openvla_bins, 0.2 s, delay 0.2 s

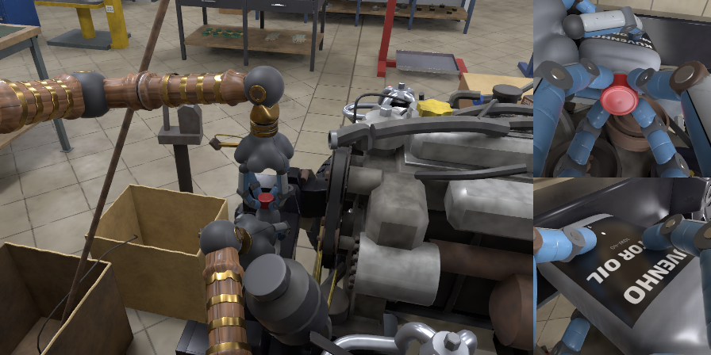R -4 173 1061, 30 18 94, 80 -59 -14, 71, tips 0 -47 178, 44 -5 177, -5 44 177, -44 5 177. L -5 48 989, 0 82 58, -65 -44 62, 31, tips 0 21 179, 25 -1 179, 0 -30 179, -26 0 178. Camera 839, 0 -82 -57

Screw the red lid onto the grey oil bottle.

128 128 128 128 128 128 73 128 128 128 128 128 128 128 128 128 128 128 128 128 128 128 128 111 116 22 128 128 128 128 128 128 128 128 128 128 128 128
